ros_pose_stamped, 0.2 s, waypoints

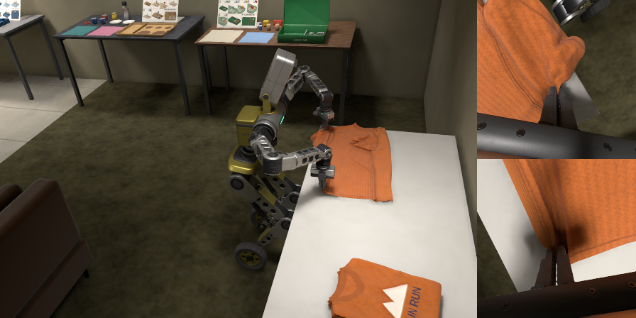R 371 -270 813, 1 0 -100, 100 0 1, 4. L 306 268 823, 0 0 -100, -69 72 0, 3. Base. Camera 571 -1894 2133, -29 77 -57, 95 30 -9
right_pose: {position: {x: 0.3706, y: -0.2705, z: 0.8134}, orientation: {x: 0.707, y: 0.708, z: 0.001, w: 0.002}}
right_gripper: {position: 0.0044}
left_pose: {position: {x: 0.3062, y: 0.2684, z: 0.8231}, orientation: {x: 0.373, y: -0.928, z: 0.001, w: 0.000}}
left_gripper: {position: 0.0029}
base: {forward: 0.0000, left: 0.0000, turn_left: 0.000}

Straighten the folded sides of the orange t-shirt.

right_pose: {position: {x: 0.3739, y: -0.2708, z: 0.8163}, orientation: {x: 0.707, y: 0.708, z: -0.007, w: -0.008}}
right_gripper: {position: 0.0042}
left_pose: {position: {x: 0.3133, y: 0.2686, z: 0.8311}, orientation: {x: 0.401, y: -0.916, z: 0.001, w: 0.000}}
left_gripper: {position: 0.0000}
base: {forward: 0.0001, left: 0.0000, turn_left: 0.000}
